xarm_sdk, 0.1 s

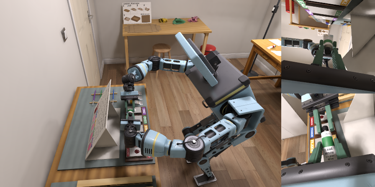R 641 -18 142, 10 78 -61, 99 -13 0, 33. L 648 32 150, -13 -97 -20, 98 -15 10, 23. Base. Camera 736 840 972, -15 -77 -63, -98 20 -1
right.set_servo_cartesian([641.3, -18.4, 142.2, -179.8, -52.2, 82.3])
right.set_gripper_position(254)
left.set_servo_cartesian([648.4, 31.5, 149.7, 153.6, 76.8, 55.4])
left.set_gripper_position(180)
base.move(0.0, 0.0, 0.0)

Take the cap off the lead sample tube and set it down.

right.set_servo_cartesian([641.1, -18.4, 142.8, -179.8, -52.2, 82.3])
right.set_gripper_position(240)
left.set_servo_cartesian([648.4, 31.6, 149.7, 109.7, 52.8, 8.3])
